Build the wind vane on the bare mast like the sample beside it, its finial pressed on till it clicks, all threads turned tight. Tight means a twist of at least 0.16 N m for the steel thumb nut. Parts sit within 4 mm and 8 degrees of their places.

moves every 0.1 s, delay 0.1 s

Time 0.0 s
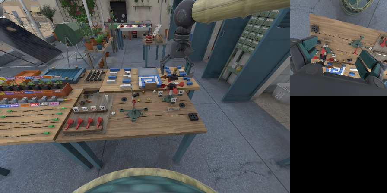C541 R540568372501600500400501500112e629486293

hold
B500500502
B500500507
R499500500 B500500514
B500500522
B500500529
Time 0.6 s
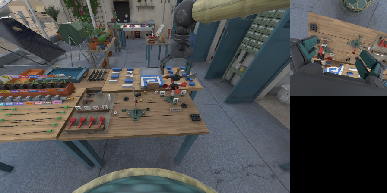C541 R540568372500600500400500500112e629486292

B500500535
R499500500 B500500541
R498500500 B500500547
B500500554
B500500559
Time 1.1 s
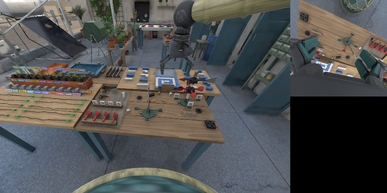C541 R540568372500600500400500500112e630486291

B500500564
R499499500 B500500567
R499499500 B500500571
B500500574
B500500577
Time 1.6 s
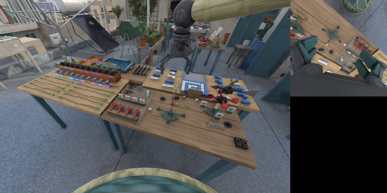C541 R540568372501600500400501500112e628486293

R499500500 B500500580
B500500581
B500500582
B500500583
B500500582
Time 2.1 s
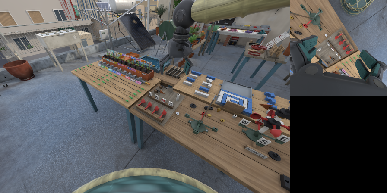C541 R540568372501600500400501500112e628486293

B500500581
B500500580
B500500577
B500500574
B500500571
